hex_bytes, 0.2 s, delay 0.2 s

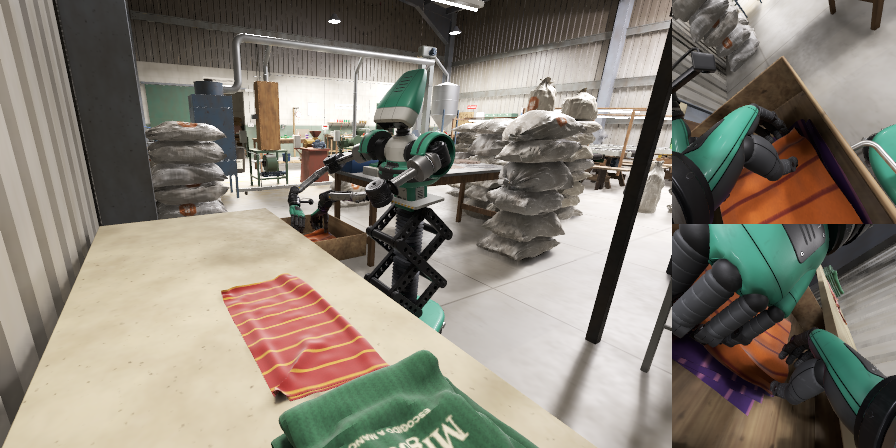R -192 530 1595, -17 95 -27, 48 -16 -86, 37, tips 15 21 124, 21 73 125, 4 72 125, -12 72 122, -28 74 109. L -62 536 1662, 7 100 -3, 48 -6 -87, 37, tips 15 -21 124, 21 -73 125, 4 -73 125, -12 -72 122, -28 -74 109. Base. Camera 1268, 0 29 96, 100 -1 0

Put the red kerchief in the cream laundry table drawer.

7FF7E77F4800800800A018008008008008008008008008008008008008008008008007EB7F78008008009E0800800800800800800800800800800800800800800800800800800
